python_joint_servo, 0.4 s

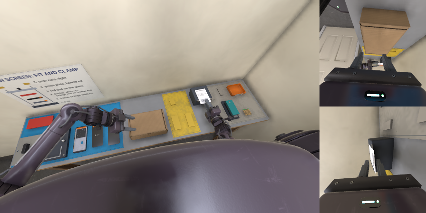R joints -16 41 -31 71 37 21 -38, 467 -400 78, 98 2 -17, -17 0 -98, 22. L joints 13 43 -33 102 -68 -9 20, 382 81 159, 0 -67 -75, 100 -1 1, 56. Torso joints 925. Base. Head -11 61. Camera 118 -14 795, 47 -9 -88, -20 -98 0
right.servo_j([-0.272, 0.708, -0.542, 1.232, 0.639, 0.365, -0.665])
right.gripper.move(0.022)
left.servo_j([0.226, 0.745, -0.585, 1.782, -1.180, -0.165, 0.348])
left.gripper.move(0.056)
torso.move(0.925)
base.move(0.000, 0.000, 0.000)
head.move(-0.199, 1.070)

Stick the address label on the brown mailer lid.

right.servo_j([-0.273, 0.709, -0.542, 1.236, 0.639, 0.362, -0.666])
right.gripper.move(0.003)
head.move(-0.200, 1.069)
